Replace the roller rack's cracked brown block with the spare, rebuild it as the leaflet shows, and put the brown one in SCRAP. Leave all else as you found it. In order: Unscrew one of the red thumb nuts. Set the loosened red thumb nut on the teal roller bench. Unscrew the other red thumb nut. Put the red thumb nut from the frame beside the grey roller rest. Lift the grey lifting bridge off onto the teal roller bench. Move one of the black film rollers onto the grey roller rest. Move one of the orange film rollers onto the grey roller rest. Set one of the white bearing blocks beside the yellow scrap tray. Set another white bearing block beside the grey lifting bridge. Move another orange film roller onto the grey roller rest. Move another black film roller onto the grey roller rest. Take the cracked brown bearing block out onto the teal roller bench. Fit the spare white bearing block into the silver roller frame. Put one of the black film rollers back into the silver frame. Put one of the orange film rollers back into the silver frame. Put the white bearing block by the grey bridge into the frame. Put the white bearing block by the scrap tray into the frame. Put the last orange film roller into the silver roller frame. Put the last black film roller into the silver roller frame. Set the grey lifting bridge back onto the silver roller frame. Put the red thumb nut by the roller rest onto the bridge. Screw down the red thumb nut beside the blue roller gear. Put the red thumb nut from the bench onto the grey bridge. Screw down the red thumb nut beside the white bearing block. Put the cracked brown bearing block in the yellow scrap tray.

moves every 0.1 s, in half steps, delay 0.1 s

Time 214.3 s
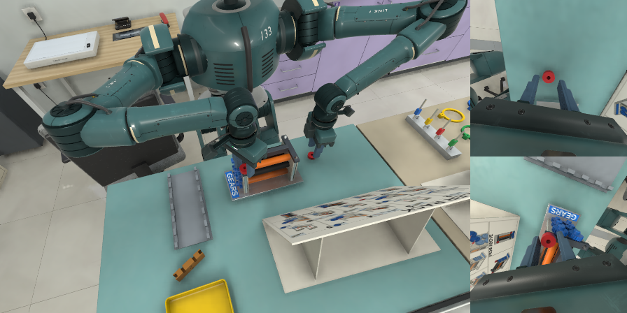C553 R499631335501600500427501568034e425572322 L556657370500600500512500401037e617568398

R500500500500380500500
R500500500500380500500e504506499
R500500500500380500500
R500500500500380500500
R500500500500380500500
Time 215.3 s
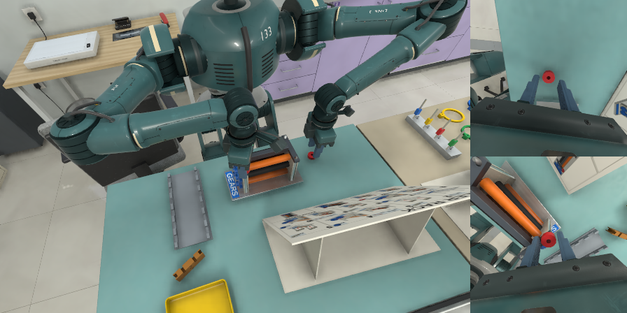C553 R499630335501600500489500401034e426577321 L556657370500600500512500401037e617568398

R500500500500380500500
R500500500500380500500e500502500
R500500500500378500500
R500500500500378500500
R500502500500380500500
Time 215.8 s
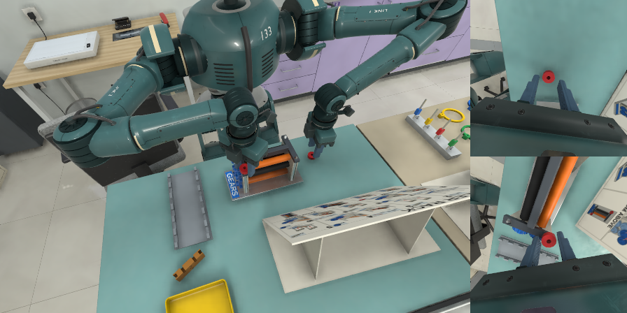C553 R499630335501600500585499447034e426579321 L556657370500600500512500401037e617568398

R500500500500380500500
R500500500500380500500
R500500500499380502500e504502499
R500500500499380502500
R502498501500380500500
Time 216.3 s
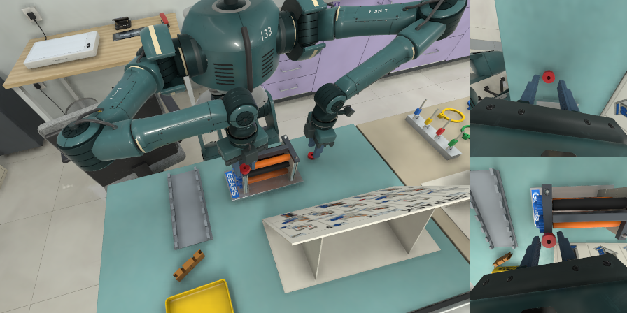C553 R499631335500600500585500553034e426582321 L556657370500600500512500401037e617568398

R502500501502378501500
R500500500500386500489
R500500500500430500500
R500500500500474500500
hold
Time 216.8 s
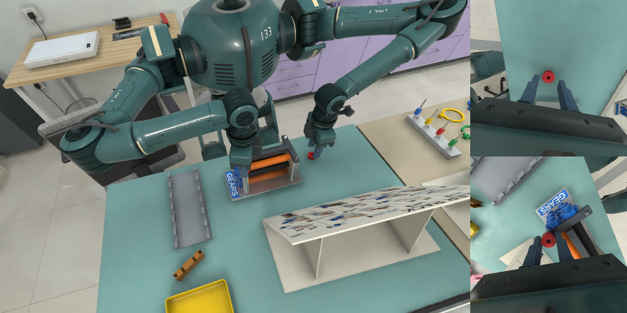C553 R499631335501600500514500599027e426584321 L556657370500600500512500401037e617568398

hold
hold
R499500502500550500500e502492501
R499500502500600500500
R499500502500620500500
R499500502500620500500e502492501
